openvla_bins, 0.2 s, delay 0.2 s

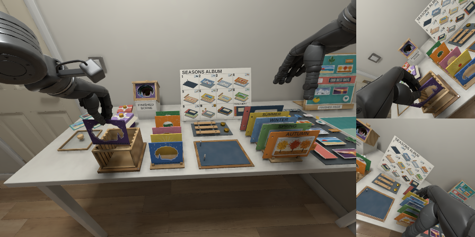R 293 -84 320, 2 84 54, 11 -53 84, 96, tips 15 -12 123, 21 106 124, 4 106 125, -13 107 122, -28 104 102. L -221 3 368, -5 80 59, -8 59 -81, 0, tips 15 -40 124, 23 -54 125, 6 -52 125, -10 -43 56, -22 -42 51. Base. Camera 415, -2 -84 -54

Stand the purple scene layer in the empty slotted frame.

128 128 128 128 128 128 255 128 128 128 128 128 128 128 128 128 128 128 128 128 128 128 129 131 130 128 128 128 0 128 128 128 128 128 128 128 128 128 128 128 128 128 128 128 128 128 128
